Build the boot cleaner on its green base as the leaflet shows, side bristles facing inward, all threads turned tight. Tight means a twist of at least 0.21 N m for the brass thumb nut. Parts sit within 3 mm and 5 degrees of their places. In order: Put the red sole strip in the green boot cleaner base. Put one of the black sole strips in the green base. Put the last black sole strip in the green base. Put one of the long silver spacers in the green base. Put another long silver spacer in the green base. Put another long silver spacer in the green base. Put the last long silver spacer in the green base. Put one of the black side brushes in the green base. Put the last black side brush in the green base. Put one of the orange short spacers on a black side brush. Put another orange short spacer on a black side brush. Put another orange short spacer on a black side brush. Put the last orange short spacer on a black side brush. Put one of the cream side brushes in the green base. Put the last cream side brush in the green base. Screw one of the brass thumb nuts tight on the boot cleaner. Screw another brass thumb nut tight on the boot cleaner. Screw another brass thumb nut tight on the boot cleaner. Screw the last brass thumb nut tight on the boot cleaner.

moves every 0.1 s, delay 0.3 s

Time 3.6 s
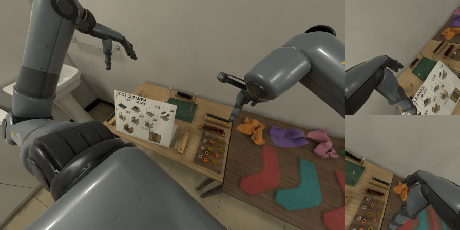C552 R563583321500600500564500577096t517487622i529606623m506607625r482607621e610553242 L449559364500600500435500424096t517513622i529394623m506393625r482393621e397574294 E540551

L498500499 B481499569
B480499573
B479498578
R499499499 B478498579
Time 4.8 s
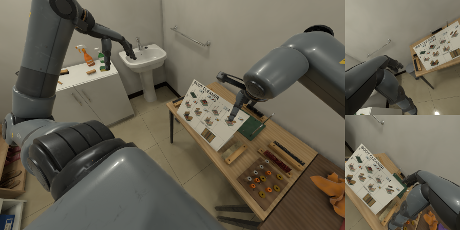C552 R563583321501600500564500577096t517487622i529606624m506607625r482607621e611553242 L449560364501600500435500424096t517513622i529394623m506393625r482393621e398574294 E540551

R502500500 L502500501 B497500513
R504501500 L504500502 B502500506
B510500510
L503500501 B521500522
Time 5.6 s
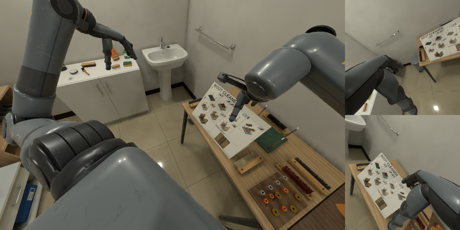C552 R564582321501600500564500577096t517487622i529606624m506607625r482607621e611553243 L450559364500600500435500424096t517513622i529394623m506393625r482393621e398574296 E540551

R500501502 B563504565
B567504569
B567505568
L499501502 B565505567
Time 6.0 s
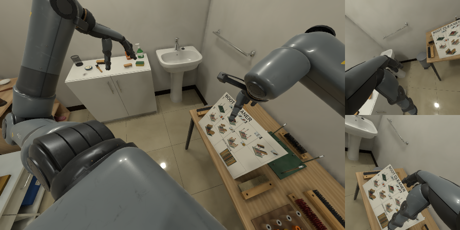C552 R563583321500600500564500577096t517487622i529606623m506607625r482607621e611553242 L449559364500600500435500424096t517513622i529394623m506393625r482393621e397574294 E540551

B563504564
B558504555
B550503548
B541502540
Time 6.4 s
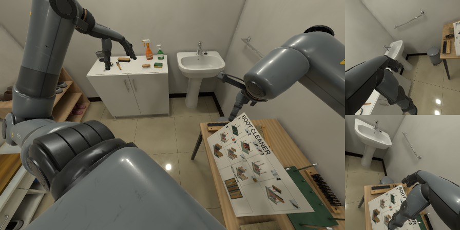C552 R563583321500600500564500577096t517487622i529606623m506607625r482607621e610553242 L449559364500600500435500424096t517513622i529394623m506393625r482393621e397574294 E540551

R499498497 L499499497 B531502529
B520501519
B509501508
R499498496 L500498497 B502501496
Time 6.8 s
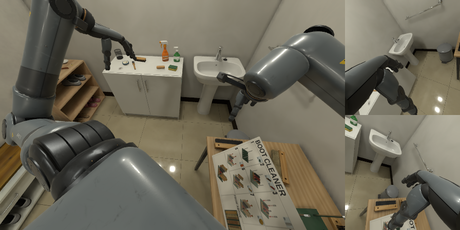C553 R563583321500600499564500577096t517487622i529606623m506607625r482607621e610553241 L449560364500600499435500424096t517513622i529394623m506393625r482393621e397574294 E540551

B501501488
B502501479
R502501500 B504501470
B505501461
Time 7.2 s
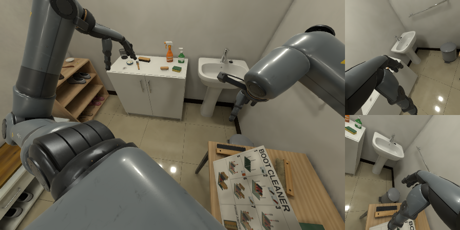C553 R563583321500600499564500577096t517487622i529606623m506607625r482607621e611553241 L449560364500600500435500424096t517513622i529394623m506393625r482393621e397574294 E540551

B506501452
R502500499 L502500500 B507501444
B508500437
B509500431
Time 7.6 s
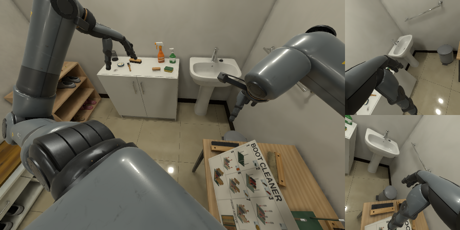C552 R564583320501600500564500577096t517487622i529606623m506607625r482607621e611553242 L450559364500600500435500424096t517513622i529394623m506393625r482393621e398574295 E540551

B510500426
B510500421
L501500500 B510500417
B511500414
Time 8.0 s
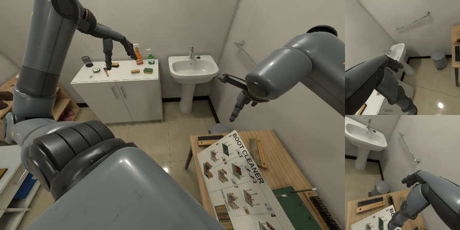C552 R564583320501600500564500577096t517487622i529606623m506607625r482607621e612553242 L450559364500600500435500424096t517513622i529394623m506393625r482393621e398574295 E540551

B511500413
L501499499 B511500411
B511500412
B511500415
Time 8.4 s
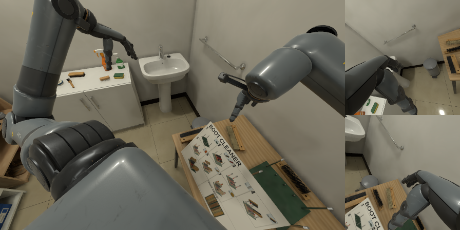C552 R564583320500600500564500577096t517487622i529606623m506607625r482607621e612553241 L450560364500600500435500424096t517513622i529394623m506393625r482393621e398574295 E540551

B511500418
B511500422
B510500426
B509500431
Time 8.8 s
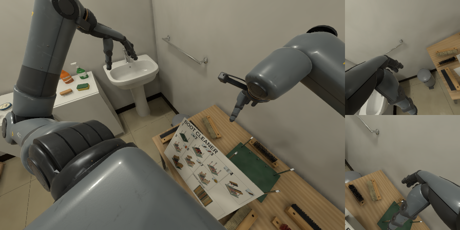C552 R564583320500600500564500577096t517487622i529606623m506607625r482607621e611553241 L450559364500600500435500424096t517513622i529394623m506393625r482393621e397574295 E540551

B508500438
B507500447
L498500499 B506500456
B505501465
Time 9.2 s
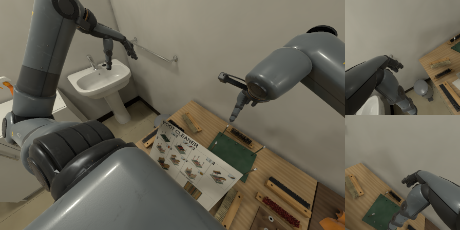C552 R564583320500600500564500577096t517487622i529606623m506607625r482607621e611553241 L450559364500600500435500424096t517513622i529394623m506393625r482393621e397574295 E540551

L498500499 B504501473
R498500501 B503501482
L498499499
hold
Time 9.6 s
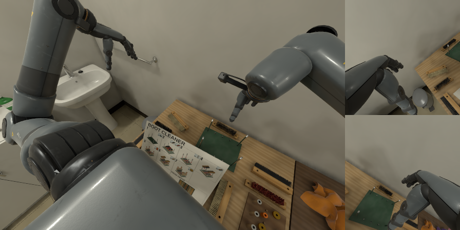C552 R564583320500600500564500577096t517487622i529606623m506607625r482607621e611553241 L450559364500600500435500424096t517513622i529394623m506393625r482393621e397574295 E540551

hold
hold
hold
hold
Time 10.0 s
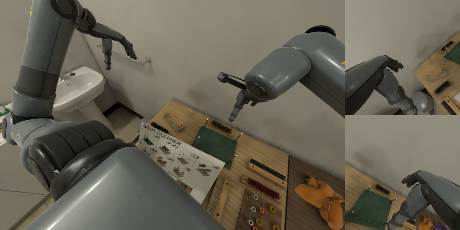C552 R563583321500600500564500577096t517487622i529606623m506607625r482607621e611553242 L449559364500600500435500424096t517513622i529394623m506393625r482393621e397574295 E540551

L501500500
hold
hold
B500500500 E495501
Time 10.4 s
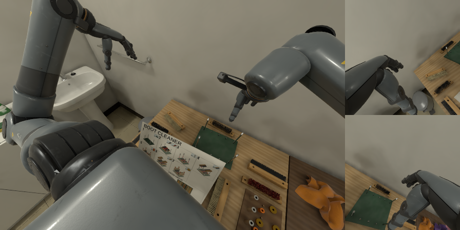C552 R564583321500600500564500577096t517487622i529606623m506607625r482607621e611553242 L449559364500600500435500424096t517513622i529394623m506393625r482393621e398574295 E540551

E473506
E441514
E409522
E391526
E391526
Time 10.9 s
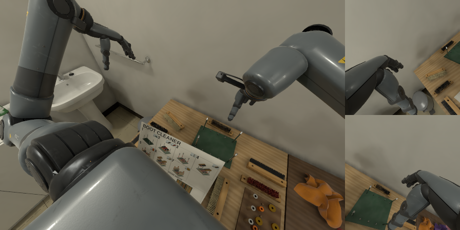C553 R561583322500600500562500578096t517487622i529606623m506607625r482607621e611553245 L446559363500600500437500422096t517513622i529394623m506393625r482393621e396574292 E539552

E412521
E445513
hold
hold
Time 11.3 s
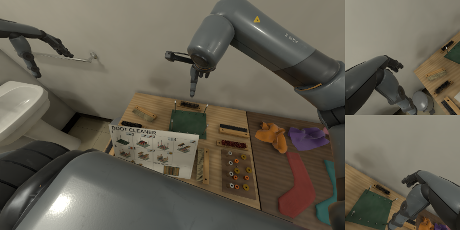C558 R519581340501600500525500597096t517487622i529606623m506607625r482607621e596551289 L397557330500600500474500404096t517513622i529394623m506393625r482393621e380572245 E515557

hold
hold
hold
hold
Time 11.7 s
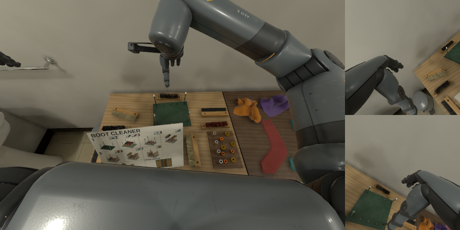C561 R498580342501600500507500600096t517487622i529606623m506607625r482607621e583550306 L381556310500600500492500400096t517513622i529394623m506393625r482393621e379571223 E504560

hold
Rr500498500
Rr502475501
Rr505445485
Rr505440460
Rr502460446
Rr501485464
hold
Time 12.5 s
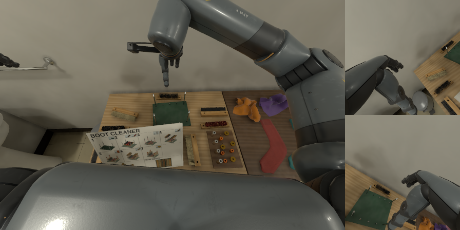C561 R498580342501600500507500600096t517487622i529606623m506607625r484580621e583550306 L380556309500600500492500400096t517513622i529394623m506393625r482393621e379571223 E504560

Rr500500495
Rr500501496
R499501499500500501500
R495504497498499503500
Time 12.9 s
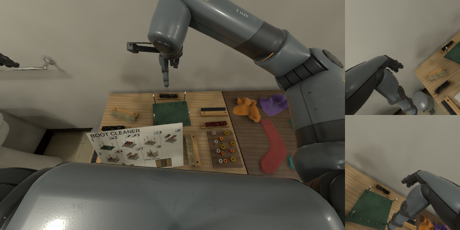C561 R498580342501600500507500600096t517487622i529606623m506607625r487539571e583550306 L380556309500600500492500400096t517513622i529394623m506393625r482393621e379571223 E504560

R491508495496498506500
R487512492495497509500e503509498
R482515489493497513500e504511497
R478516485491497516500e505516496
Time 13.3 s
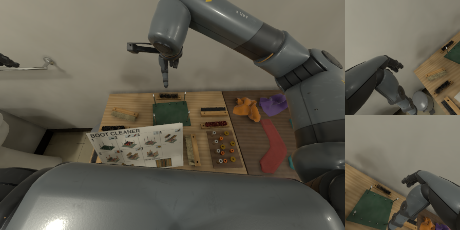C561 R497581341499600499506501600096t517487622i529606623m506607625r487540567e583551306 L380556309500600500492500400096t517513622i529394623m506393625r482393621e379571223 E504560

R474516481489497519500e504520495
R470514477487497523500e506523493
R467511474484499527500e507525491
R466506472482500529500e507528489
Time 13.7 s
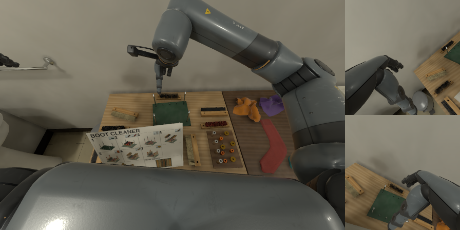C561 R489587336481598488501512599096t517487622i529606623m506607625r487540567e584556305 L380556309500600500492500400096t517513622i529394623m506393625r482393621e379571223 E504560

R466499471479502532500e507530487
R468490472475505535500e508532484
R472480477472509538500e508534481
R478470484468512540500e508535478
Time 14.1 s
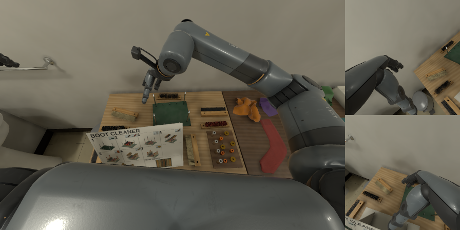C561 R474591324449579467490532594096t517487622i529606623m506607625r487540567e586567301 L380556309500600500492500400096t517513622i529394623m506393625r482393621e379571223 E504560

R487461494463515542500e507536474
R500454509457518544500e507535471
R515452526450522546500e507535467
R534456543444524547500e506535463
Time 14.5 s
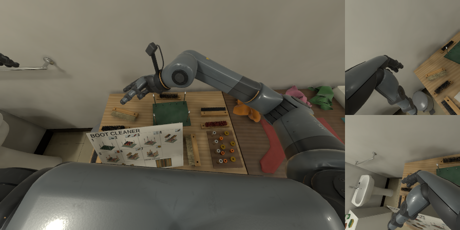C561 R460581314414524454475559577096t517487622i529606623m506607625r487540567e589580294 L380556309500600500492500400096t517513622i529394623m506393625r482393621e379571223 E504560

R554468558439525550500e505534459
R574488569434526553500
R589514572431526555500
R598542565432526557500
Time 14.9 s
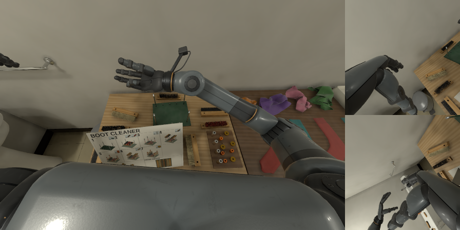C561 R465558325417444496447576538096t517487622i529606623m506607625r487540567e593594281 L380556309500600500492500400096t517513622i529394623m506393625r482393621e379571223 E504560

R601569551434528558500e499524449
R597590530437530556500e500518451
R590602508441532554500e499514451
R577605487446533550500e497510454
